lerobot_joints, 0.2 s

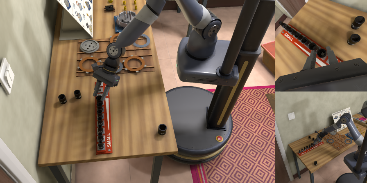R joints -34 47 84 55 22 103, 534 393 68, 29 56 -77, 89 -45 1, 34. Torso joints 512. Base. Camera 280 1109 1045, 7 -61 -79, -99 -12 1
{"j1.pos": -33.8, "j2.pos": 46.8, "j3.pos": 84.2, "j4.pos": 54.9, "j5.pos": 21.7, "j6.pos": 102.9, "grip.pos": 31, "t1.pos": 511.5, "forward.pos": 0.0, "left.pos": 0.0, "turn_left.pos": 0.0}

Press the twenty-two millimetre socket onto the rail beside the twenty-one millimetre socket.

{"j1.pos": -32.4, "j2.pos": 46.2, "j3.pos": 81.5, "j4.pos": 48.7, "j5.pos": 22.2, "j6.pos": 111.9, "grip.pos": 49, "t1.pos": 511.4, "forward.pos": -0.2, "left.pos": 0.0, "turn_left.pos": 0.0}
